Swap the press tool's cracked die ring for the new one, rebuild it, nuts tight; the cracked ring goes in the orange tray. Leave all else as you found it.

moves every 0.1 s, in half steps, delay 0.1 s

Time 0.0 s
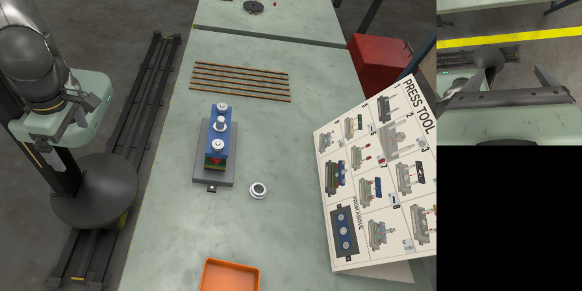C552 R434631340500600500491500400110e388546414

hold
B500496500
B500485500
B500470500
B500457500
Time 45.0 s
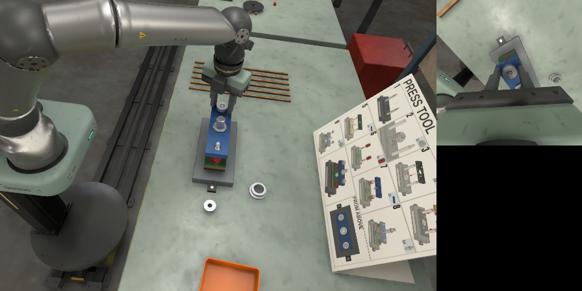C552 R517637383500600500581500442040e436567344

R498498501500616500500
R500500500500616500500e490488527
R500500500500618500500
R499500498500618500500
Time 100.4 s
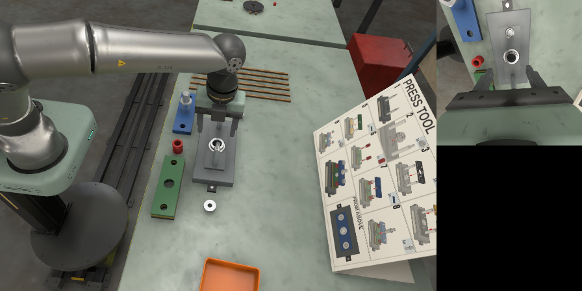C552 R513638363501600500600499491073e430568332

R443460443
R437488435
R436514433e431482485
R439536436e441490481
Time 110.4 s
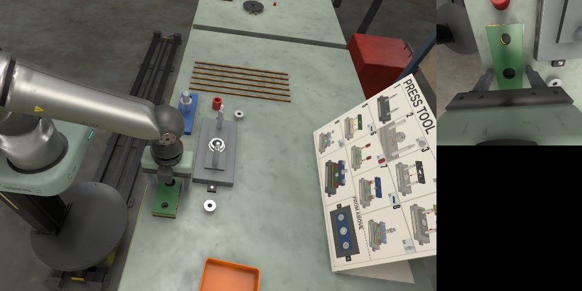C552 R486663336500600500600500491073e407564321

R500504500
hold
R500500500500500500460
R500500500500500500460
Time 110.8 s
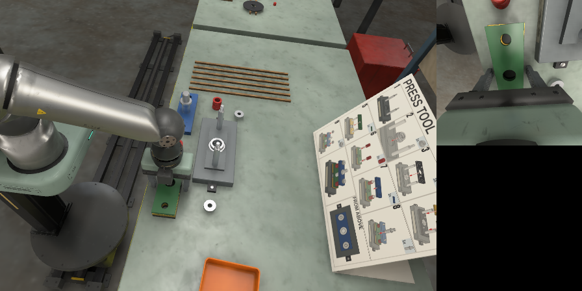C552 R486665336500600500600500491073e407564321

R498500501500500500460
R498500501500500500490
R498500501500500500490
R498500501500500500490
hold
hold
R500500500
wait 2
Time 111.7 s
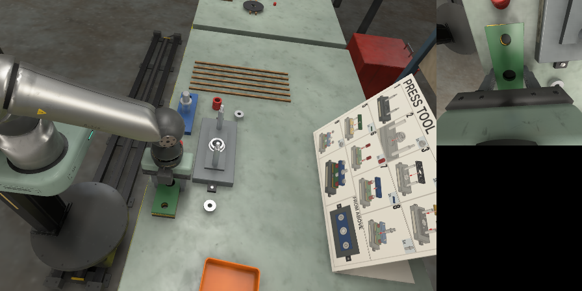C552 R486665336500600500600500491056e407564321

R501482502
R504462502
R511430510
R520398518
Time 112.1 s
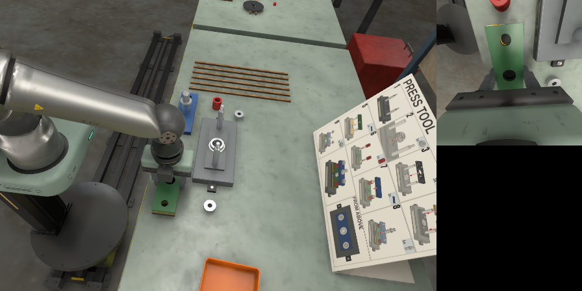C552 R486660337500600500600500491056e406563322

R532392530
R543402542
R552414553e537502516
R558420559e548508514
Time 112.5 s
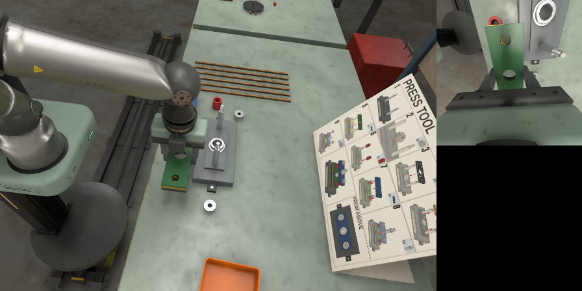C552 R494640344499600500600501491056e406560328

R562432563
R565444568
R564460567
R558476559
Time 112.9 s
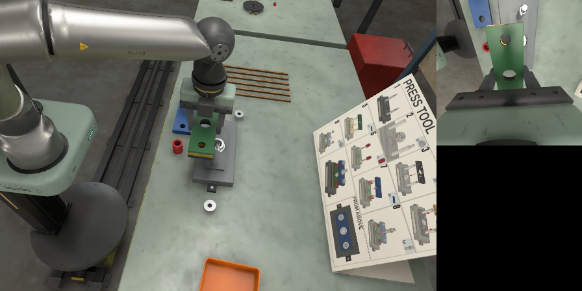C552 R508628358500600500600500491056e419562332

R540494541
R523504524
R509502508
R501494502
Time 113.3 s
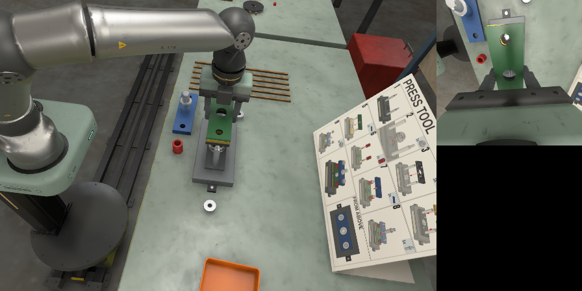C552 R516629366500600500600500491056e430567336

hold
hold
hold
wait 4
R497518499
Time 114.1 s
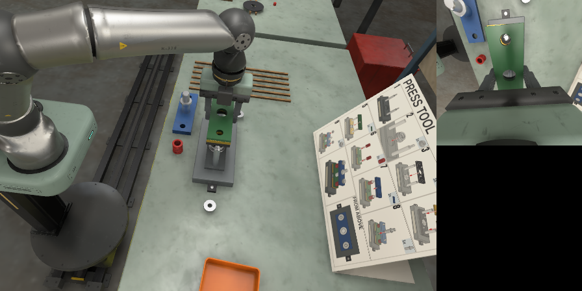C552 R516629366500600500600500491056e431567335

R497542499
R499540498
R498518501
R498502501
